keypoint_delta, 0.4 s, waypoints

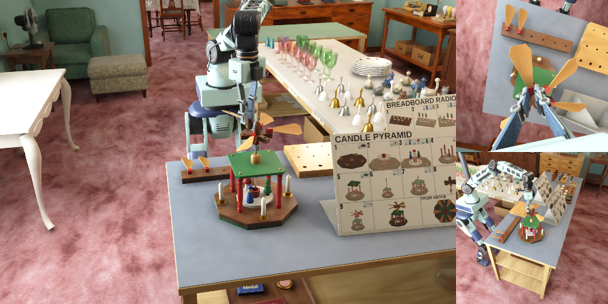R 51 489 1201, 1 100 0, 77 -1 64, 13. Base. Camera 794, -1 45 89, 100 2 0

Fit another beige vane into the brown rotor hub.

R505505505500499496490501488 B500500500
